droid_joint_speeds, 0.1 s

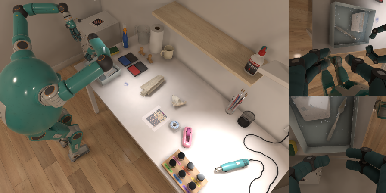R joints 128 40 -92 95 -69 61 73, 471 78 161, -1 30 -95, -100 -6 0, 26, tips 0 -22 129, 12 21 130, -12 20 130. L joints 101 96 -66 110 -54 74 -50, 460 246 230, 2 -47 -88, 6 -88 47, 26, tips 0 22 145, 12 -21 147, -12 -21 147. Torso joints 402. Base. Camera 26 -1031 1305, 38 42 -82, 77 -64 3

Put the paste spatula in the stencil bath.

[0.12, 0.40, 0.10, 0.36, 0.12, 0.15, 0.03, 0.79, 0.000, 0.000, 0.000, 0.000, 0.000, 0.000, 0.000, 0.000, 0.000, -0.01, 0.01, 0.00, -0.01, 0.01, 0.00, -0.03, 0.79, 0.000, 0.000, 0.000, 0.000, 0.000, 0.000, 0.000, 0.000, 0.000, 0.000, 0.000, 0.000, 0.00]
